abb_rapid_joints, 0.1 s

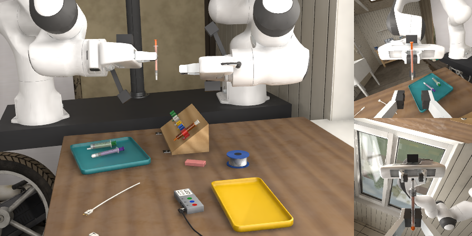R joints -34 18 51 137 111 63 -172, 545 -58 997, 26 97 -1, -93 24 -26, 5. L joints 9 32 7 111 86 87 21, 572 14 966, -27 -96 -1, -93 26 -27, 26. Camera 1642 -246 1162, -94 21 -27, 22 97 -3
T_ROB_R: MoveAbsJ [-33.7,18.0,50.9,137.1,111.2,63.3,-172.3], vmax, fine, tool0;
T_ROB_R: g_MoveTo 5.1;
T_ROB_L: MoveAbsJ [8.8,32.2,6.5,111.1,86.3,87.4,21.4], vmax, fine, tool0;
T_ROB_L: g_MoveTo 26.2;

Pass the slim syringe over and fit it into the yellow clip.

T_ROB_R: MoveAbsJ [-33.7,18.2,50.8,137.1,111.1,63.7,-172.8], vmax, fine, tool0;
T_ROB_R: g_MoveTo 0.0;
T_ROB_L: MoveAbsJ [9.6,32.6,7.7,111.2,88.3,86.1,21.5], vmax, fine, tool0;
